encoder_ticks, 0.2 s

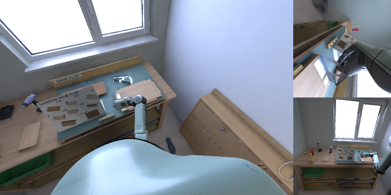R joints 24 12 86 59 -79 -138, 667 -46 151, 79 8 -60, -9 100 2, 0, tips 20 47 148, 31 66 149, 12 65 150, -13 52 68. Torso joints 822. Base. Head -26 54. Camera 96 -33 933, 53 -26 -80, -44 -90 0
2316,2189,3031,2720,1147,474,0,20,47,148,31,66,149,12,65,150,-13,52,68,822,0,0,2048,1751,2658

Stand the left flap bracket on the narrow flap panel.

2316,2189,3032,2720,1147,475,9,20,40,147,31,74,149,12,73,149,-13,51,71,822,0,0,2048,1751,2658
